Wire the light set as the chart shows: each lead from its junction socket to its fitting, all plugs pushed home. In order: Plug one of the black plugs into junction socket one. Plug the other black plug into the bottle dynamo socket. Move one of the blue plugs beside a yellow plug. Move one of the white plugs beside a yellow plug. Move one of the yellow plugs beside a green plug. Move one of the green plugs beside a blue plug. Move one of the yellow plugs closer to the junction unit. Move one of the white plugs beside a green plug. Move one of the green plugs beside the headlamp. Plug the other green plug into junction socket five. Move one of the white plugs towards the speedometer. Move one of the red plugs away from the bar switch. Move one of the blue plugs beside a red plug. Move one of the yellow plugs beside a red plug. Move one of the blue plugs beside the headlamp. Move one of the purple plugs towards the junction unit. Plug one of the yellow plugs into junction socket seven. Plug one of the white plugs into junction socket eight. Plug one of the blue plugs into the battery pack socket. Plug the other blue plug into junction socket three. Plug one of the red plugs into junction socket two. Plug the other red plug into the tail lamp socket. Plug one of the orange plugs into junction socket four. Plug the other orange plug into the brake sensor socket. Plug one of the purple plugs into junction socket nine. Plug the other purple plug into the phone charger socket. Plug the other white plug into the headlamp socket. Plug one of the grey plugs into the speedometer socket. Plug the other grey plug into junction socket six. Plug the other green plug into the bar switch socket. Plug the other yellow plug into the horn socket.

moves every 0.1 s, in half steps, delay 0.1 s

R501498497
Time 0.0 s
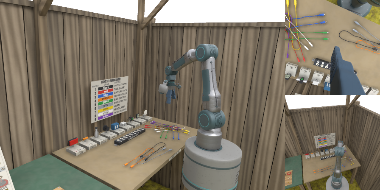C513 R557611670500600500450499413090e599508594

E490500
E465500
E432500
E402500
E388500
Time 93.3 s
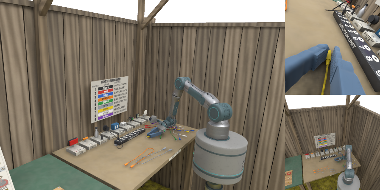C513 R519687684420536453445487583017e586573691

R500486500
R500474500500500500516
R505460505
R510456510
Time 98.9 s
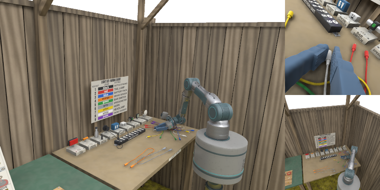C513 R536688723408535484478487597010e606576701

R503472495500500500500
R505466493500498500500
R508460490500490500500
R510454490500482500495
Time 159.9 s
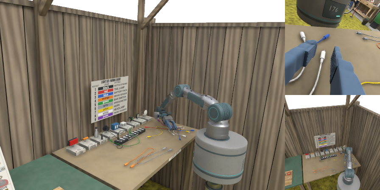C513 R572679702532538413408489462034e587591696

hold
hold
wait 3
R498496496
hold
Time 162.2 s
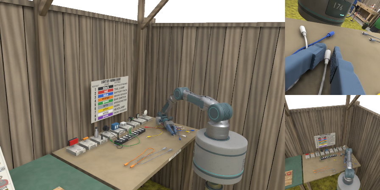C513 R576688697534535413409487460015e587596697

R498502496
hold
R498502496502500500497
hold
hold
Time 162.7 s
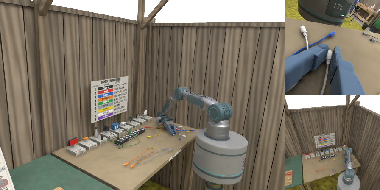C513 R576688697534535413409487460010e587596697

R498492496
R500482498
R502472500
R504464502500504502500
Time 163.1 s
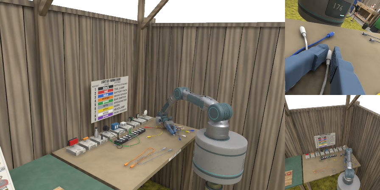C513 R576687697534535413409488459010e587595697

R502452506500512502500
R498444510500520500495
R490440516500528500500
R482442525500534500500
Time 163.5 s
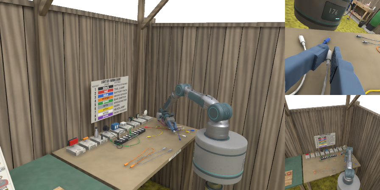C513 R576678699527536411407487467010e590587697

R476446533500538500500
R472448538500538500500
R471450538500540500500
R468450538500540500500
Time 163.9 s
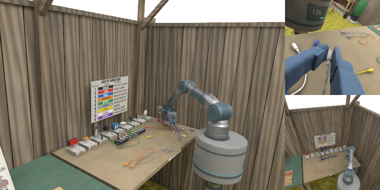C513 R571666706503536407401487492010e598581700

R470448538500538500500
R470450539500538500500
R470450540500540500500
R470450541501540502500
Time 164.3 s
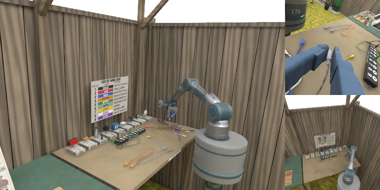C513 R565656715477536409403487519010e605576701

R470454543501538502500
R470464544500538500500
R469484545500540500500
R467504545502540501500
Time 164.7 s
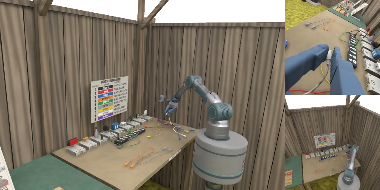C513 R558647724453536419412487546010e611571701

R466520550502538501500
R465530549500538500500
R465536550500540500500
R466536550503540499500
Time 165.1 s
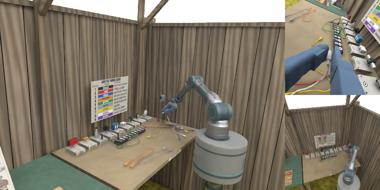C513 R551651735433535435428487568010e614572702

R466534551503540499500
R466534551502540499500
R467536550502538500500
R469536550502538500500
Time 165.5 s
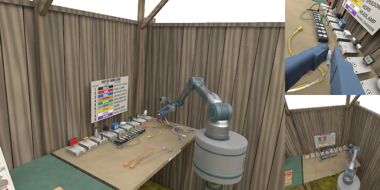C513 R544658747417535457450487586010e615575703

R467538546502540498500
R468542536502540498500
R467546521502538500500
R469552507500538500500
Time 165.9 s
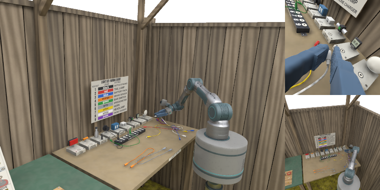C513 R537667757408536482476487596010e613576704

R473554498500536500500
R477552494501534498500
R485546495501530497500
R494538496502524499500
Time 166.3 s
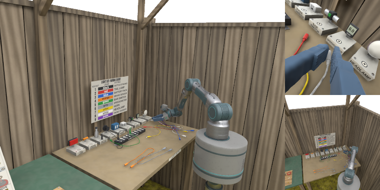C513 R531678759407535506502487599010e608578702

R499530498500518500500
R500524500500516500500
R501516497502512499500
R501510497502508499500
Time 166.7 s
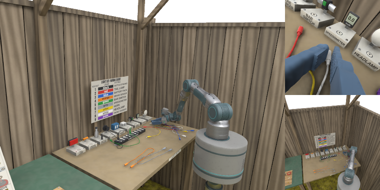C513 R530686759409535521517487598010e604580702

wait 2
R500498497
hold
R500498497500500500510
R500498497500500500508
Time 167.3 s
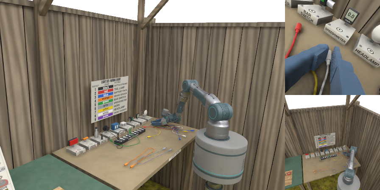C513 R530687759410536524520487597010e604580702

hold
hold
R499498496
R499488496
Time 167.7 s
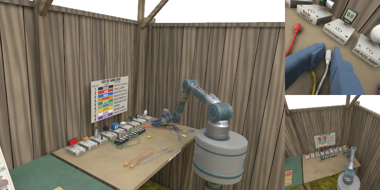C513 R530687760410536524521487597017e604580702

R500476497500498500517
R509460498
R516454501500500500500
R513466501
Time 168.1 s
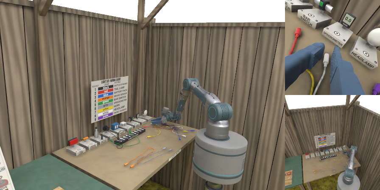C513 R531682759410536523520487597024e605577701

hold
R500498497
hold
hold
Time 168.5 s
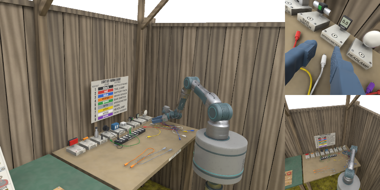C513 R532679760410536523520487597034e606573700

hold
R492496479500498500500
R479498458500494500500
R469498439500490500500
R464498430500488500500
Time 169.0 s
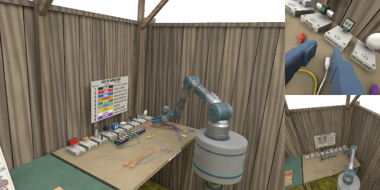C513 R530679756409536522518487597034e604572699

R466498431500488500500
R471498440501490502500
R479498459499494503500
R489498474498496501500
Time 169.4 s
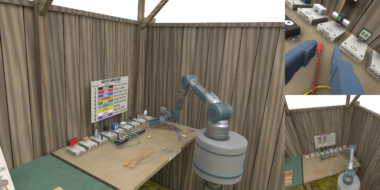C513 R523680743408536515511487599034e599570696

hold
R500496496
hold
hold
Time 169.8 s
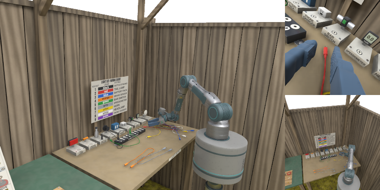C513 R521680740407535513509488599034e598570696

R489502497500494500482
R478506498500488500500
R467512497502484499500
R462514498502482499500
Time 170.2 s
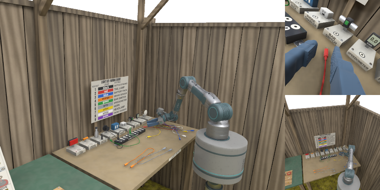C513 R518681740407536508503488599026e597572696

R468518497500486500500
R480516498500492500500
R490516497501496502500
R496514499
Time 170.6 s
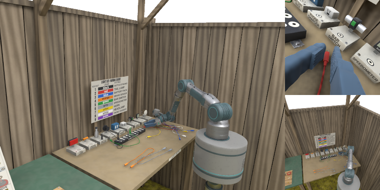C513 R512685740407536499494487599016e594579697

R500512500
R500506500
hold
hold
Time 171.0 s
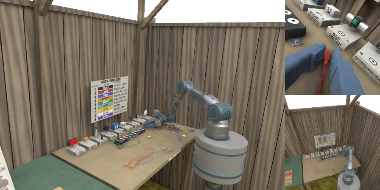C513 R511687740406535499494487599016e593582698

R499504498501500497493
hold
hold
hold
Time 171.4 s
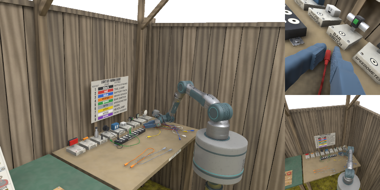C513 R511687739407536498493488599011e593582698

hold
hold
R500502500500502500500
hold
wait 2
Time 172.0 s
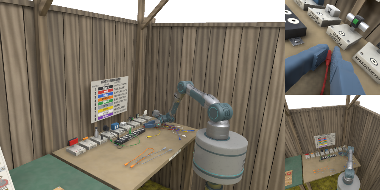C513 R511687740406535499494488599011e593583698

R501494497
R501484497
R502470495
R506458492502498499500
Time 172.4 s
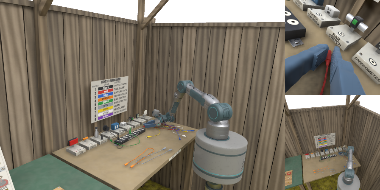C513 R511686740407536499494488599011e593581697

R514442485502490499500
R522426479500484500495
R534414471500478500495
R542410461500472500495
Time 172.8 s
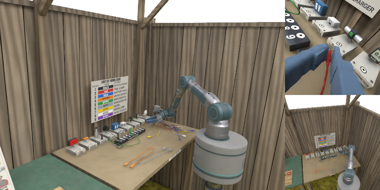C513 R515673737407536492487487598011e596572696

R550408455500468500500
R555412452498468500500
R554420448498468500500
R552432440500468500500
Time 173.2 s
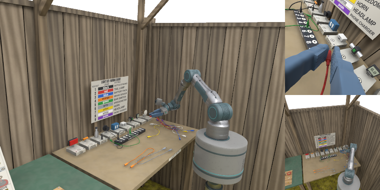C513 R525655728411536473466487593010e604558692

R548456426500468500500
R547482412500468502500
R542508402498468502500
R539526397498466500500
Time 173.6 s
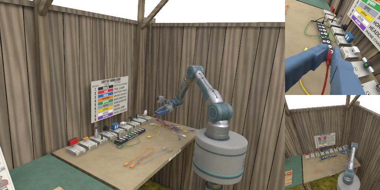C513 R535648712419536455447486584010e608549688

R535542400500466500500
R534554405500468500500
R531562409498468499500
R532566411500468500500
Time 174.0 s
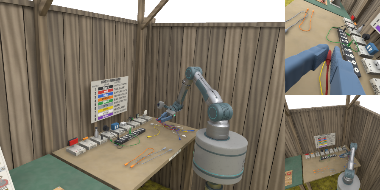C513 R542658692431536437430486570010e605552689

R532568414501468498500
R532566415501470498500
R527562423501472498500
R525556435500474500500
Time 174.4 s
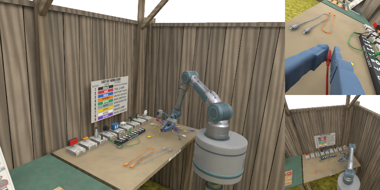C513 R548673675447536424416487552010e599560692

R517548455500480500500
R510540475501484498500
R505532488501488498500
R503526494500492500500
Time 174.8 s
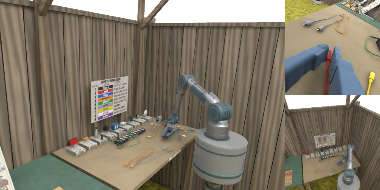C513 R551683667458537417409487540010e593569693

R503518497501496501500
R501510499501498501500
hold
hold
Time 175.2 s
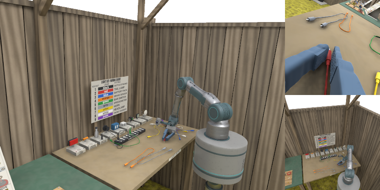C513 R551687667461537416408486537010e592574694

hold
R503498497501500499510
R503498497501500499508
R500498497
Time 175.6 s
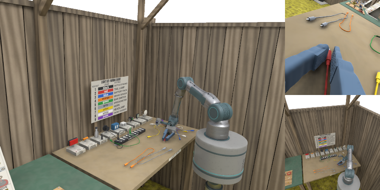C513 R552687667461537416408487537011e592574694

R500496497
R499486499
R500474500500500500516
R500462506
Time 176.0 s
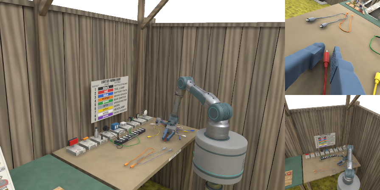C513 R551686667461537416408487537018e592573694

R500456511
R502468510
hold
hold
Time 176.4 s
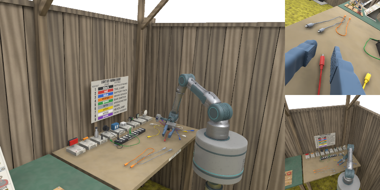C513 R551679669461537416408487537034e593567692

hold
hold
hold
R510498504500490500500
R521496509500482500500
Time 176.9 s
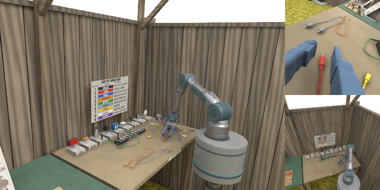C513 R552679669462537415408487536034e593567692

R531496517500472500500
R540496520500466500500
R544496526500462500500
R546494526500462500500
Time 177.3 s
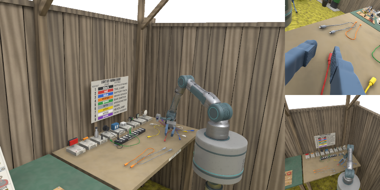C513 R559679673480537409402487516034e592570693

R546494526500460500500
R545494526500460500500
R544496526499460498500
R545496526499460498500
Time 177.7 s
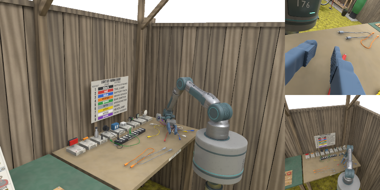C513 R568678680507537407402487488034e590574693

R546494527500460500500
R548494528500460500500
R546494529500460500500
R545496528500460500500
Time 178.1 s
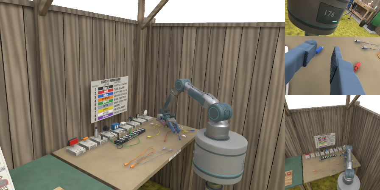C513 R578677686533537413409487461034e587578693

R545494529500460500500
R545494531500460498500
R544494530500460498500
R544496530498460500500
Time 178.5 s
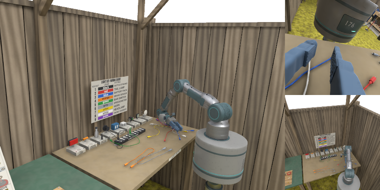C513 R587677693556537426424488437034e584579691

R545494530500460500500
R543494531500460500500
R542494532500460500500
R542494532500460500500
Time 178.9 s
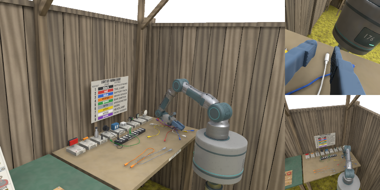C513 R596676700575536444445487418034e582577689

R543496532500460500500
R542496533500462500500
R540494533501462499500
R539494532501460499500
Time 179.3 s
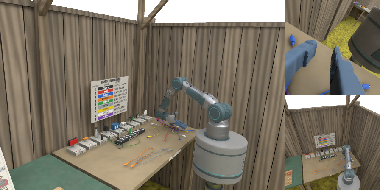C513 R605676708587536467469487406034e580574687

R540494532500460500500
R540494533500460500500
R540494532500460500500
R539496532500460500500
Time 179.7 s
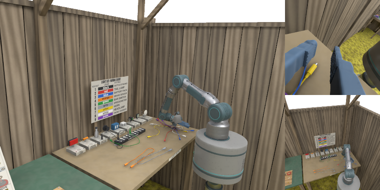C513 R614675715593536493498487401034e580568684

R535498531500462500500
R531502527500462500500
R522512521500464500500
R513520512500466500500
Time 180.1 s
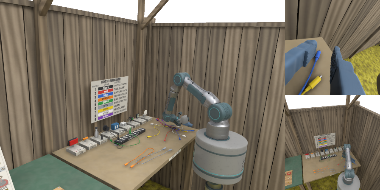C513 R621675722591536519525487404034e581564683

R505520505500474500500
R502514500500484500500
R500508498
hold
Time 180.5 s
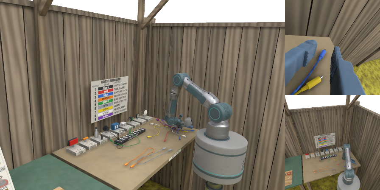C513 R622680723587535534541487410034e580565682

hold
hold
R508498504502508500482
R516502512502518500500
R522508517500526500500
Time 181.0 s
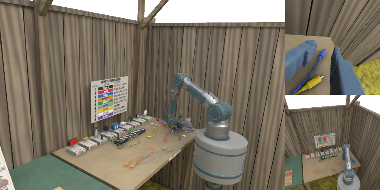C513 R622680724588535532539487409032e580566683

R523512519500526502500
R518518512500520500500
R511522504502512500500
R505524497
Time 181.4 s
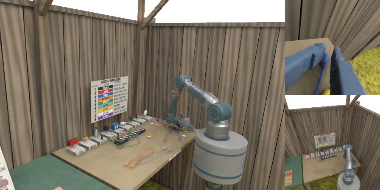C513 R626683728592536517522487403016e585571689

R503520495
R503514495
R502508498
hold
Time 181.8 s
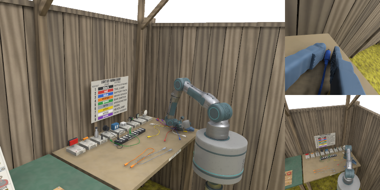C513 R627688728592535515520488403016e585576691

hold
R502502498498500500494
hold
hold
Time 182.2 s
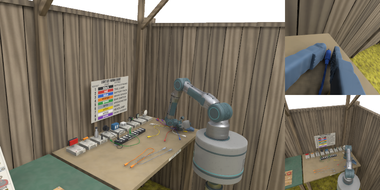C513 R627688728592535515520488403015e585576691

hold
R501500496500500500497
hold
hold
